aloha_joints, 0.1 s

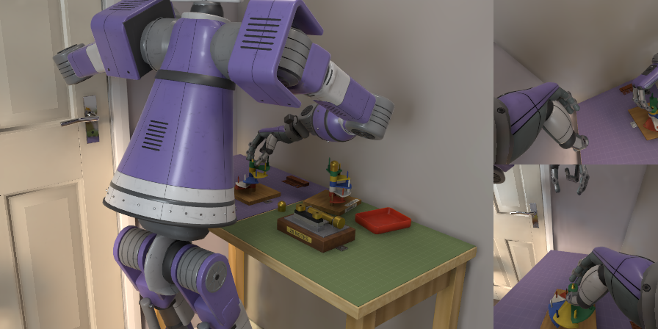R joints 73 22 -84 78 112 -40 -27, 406 111 913, -41 36 -83, 42 89 18, 21, tips 15 26 124, 24 61 125, 7 63 126, -10 41 61. L joints 34 73 -3 130 65 -83 34, 407 307 1115, 0 1 -100, -100 9 0, 53, tips 15 -12 124, 24 -79 126, 6 -82 125, -10 -40 66. Torso joints 507. Base. Camera -916 -731 1420, 79 52 -32, 55 -83 1
[0.585, 1.266, -0.055, 2.267, 1.142, -1.444, 0.594, 0.55, 0.015, -0.012, 0.124, 0.024, -0.079, 0.126, 0.006, -0.082, 0.125, -0.010, -0.040, 0.066, 1.271, 0.376, -1.473, 1.370, 1.963, -0.702, -0.469, 0.21, 0.015, 0.026, 0.124, 0.024, 0.061, 0.125, 0.007, 0.063, 0.126, -0.010, 0.041, 0.061, 0.507, 0.000, 0.000, 0.000]

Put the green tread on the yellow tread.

[0.626, 1.160, -0.206, 2.365, 1.007, -1.466, 0.673, 0.45, 0.015, -0.015, 0.124, 0.024, -0.074, 0.126, 0.007, -0.077, 0.125, -0.010, -0.041, 0.066, 1.446, 0.351, -1.610, 1.404, 1.917, -0.744, -0.199, 0.42, 0.015, 0.017, 0.124, 0.024, 0.072, 0.125, 0.007, 0.073, 0.125, -0.010, 0.040, 0.065, 0.507, 0.000, 0.000, 0.000]
